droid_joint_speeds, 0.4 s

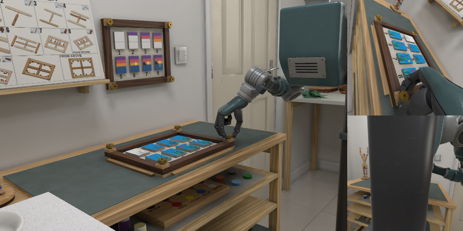R joints 46 31 -83 137 22 -80 51, 312 72 63, 0 1 -100, 70 72 0, 17, tips 14 31 123, 24 62 125, 6 65 125, -10 40 64, -21 39 58. Torso joints 699. Base. Camera -329 1006 357, 69 -70 -19, -72 -69 -4

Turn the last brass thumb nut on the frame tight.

[-0.28, -0.43, 0.00, -0.06, -0.62, -1.01, 0.87, 0.99, 0.005, 0.011, -0.006, -0.001, -0.006, -0.002, -0.001, -0.006, -0.002, 0.000, 0.000, -0.009, 0.000, 0.001, -0.005, 0.002, 0.000, 0.000, 0.003]
